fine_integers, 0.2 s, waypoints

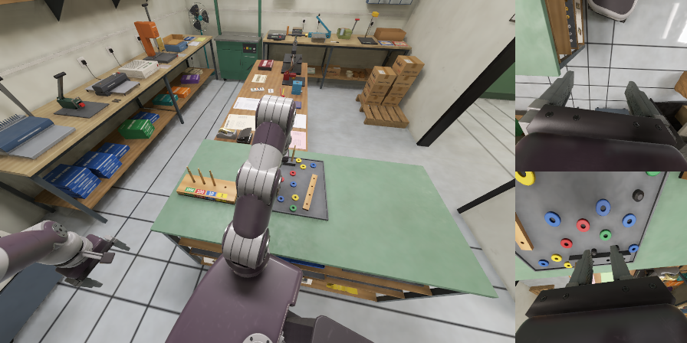R 144 -656 144, 13 -26 -96, 92 38 3, 34. L 434 13 212, 0 0 -100, -11 99 0, 94. Base. Head -65 50. Camera -26 -73 802, 27 -58 -77, -90 -43 0
14410,-65555,14371,16065,23868,-2056,3360,43449,1269,21241,1788,-31346,57,9400,0,0,0,-11306,8734

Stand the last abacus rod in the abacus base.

10230,-69568,12856,15109,23015,-3244,3360,43440,1257,21242,1788,-31347,46,9400,1,1,-2,-11297,8734
